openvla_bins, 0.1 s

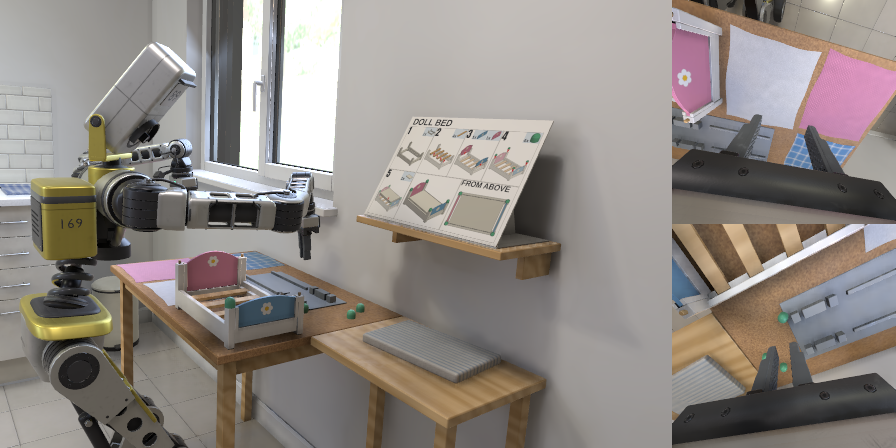R -89 88 1578, 3 97 24, -42 -20 88, 17. L -488 -34 1768, 2 97 23, -60 -17 78, 60. Base. Camera 547, 6 -98 -18

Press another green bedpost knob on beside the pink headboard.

128 130 129 127 141 131 43 128 128 128 128 128 128 140 128 128 128
